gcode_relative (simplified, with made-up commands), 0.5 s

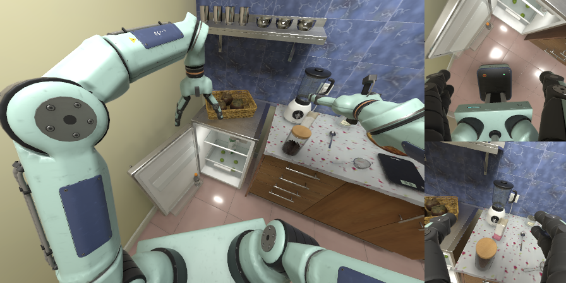R 443 -550 1293, 84 -45 -31, -43 -89 12, 140, tips 0 -82 177, 15 80 178, -15 80 178. L 531 -36 1199, 0 0 -100, 0 -100 0, 152, tips 0 92 177, 15 -91 178, -15 -91 178. Camera 48 -13 1567, 67 -11 -73, -16 -99 0

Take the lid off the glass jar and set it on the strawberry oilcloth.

T1 G91 G1 X-0.2 Y0.0 Z-49.3 A0.0 B0.0 C0.0 S139.7
T2 G91 G1 X-0.1 Y0.2 Z-49.1
